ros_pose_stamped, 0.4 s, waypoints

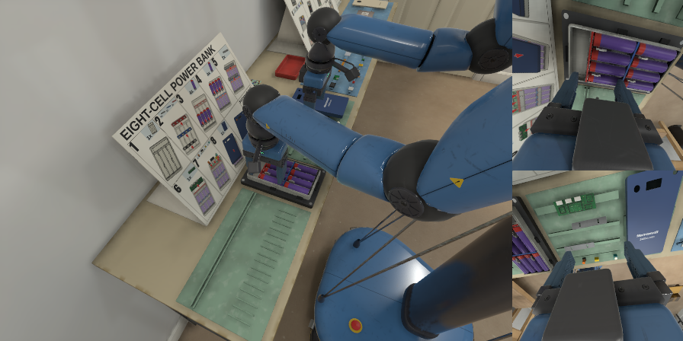R 417 -206 95, 0 0 -100, 0 -100 0, 94. L 463 31 48, 0 0 -100, -100 1 0, 69. Base. Camera 270 422 626, 30 -53 -79, -91 -42 -7
right_pose: {position: {x: 0.4175, y: -0.2065, z: 0.0955}, orientation: {x: 1.000, y: 0.000, z: -0.001, w: 0.000}}
right_gripper: {position: 0.0940}
left_pose: {position: {x: 0.4633, y: 0.0309, z: 0.0478}, orientation: {x: 0.704, y: -0.710, z: -0.001, w: 0.003}}
left_gripper: {position: 0.0689}
base: {forward: 0.0000, left: 0.0000, turn_left: 0.000}

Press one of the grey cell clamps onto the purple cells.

right_pose: {position: {x: 0.3996, y: -0.1573, z: 0.0539}, orientation: {x: 1.000, y: 0.000, z: 0.000, w: 0.000}}
left_pose: {position: {x: 0.4441, y: 0.0875, z: 0.0866}, orientation: {x: 0.705, y: -0.709, z: 0.001, w: 0.002}}
base: {forward: 0.0001, left: 0.0001, turn_left: 0.000}
